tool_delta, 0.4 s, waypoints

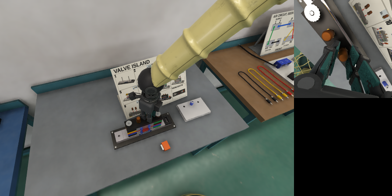R 17 545 289, -1 100 0, 51 0 86, 25. Base. Camera 1544, 1 82 58, 100 -2 0

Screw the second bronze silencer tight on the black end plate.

R500500499500500483475 B500500500
